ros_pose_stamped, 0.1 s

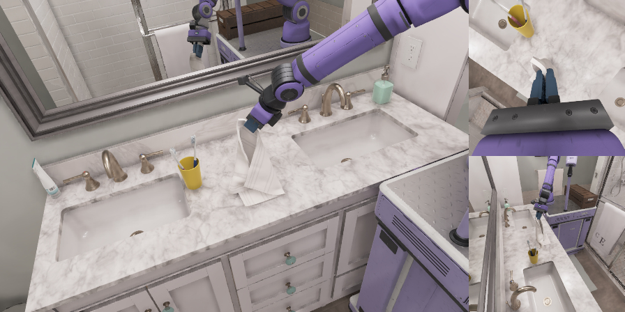R 547 605 1156, 44 40 -80, 67 -74 0, 3. Camera -181 852 1669, 76 -19 -63, -33 -94 -12
pose: {position: {x: 0.5472, y: 0.6053, z: 1.1562}, orientation: {x: -0.885, y: -0.342, z: -0.295, w: 0.115}}
gripper: {position: 0.0029}

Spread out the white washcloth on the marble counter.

pose: {position: {x: 0.5740, y: 0.5765, z: 1.1202}, orientation: {x: -0.897, y: -0.324, z: -0.283, w: 0.104}}
gripper: {position: 0.0005}
